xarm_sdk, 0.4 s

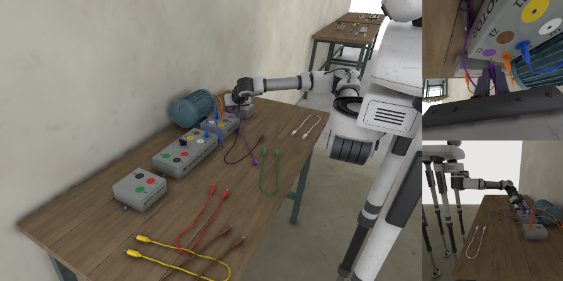R 763 -327 103, 50 -50 -71, 71 70 1, 12. Base. Camera 232 741 646, 44 -73 -52, -86 -52 0
arm.set_servo_cartesian([762.6, -326.8, 103.3, 179.5, 44.5, 134.3])
arm.set_gripper_position(94)
base.move(0.0, 0.0, 0.0)

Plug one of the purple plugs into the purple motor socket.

arm.set_servo_cartesian([760.9, -325.9, 91.3, 179.5, 45.1, 134.3])
arm.set_gripper_position(1)
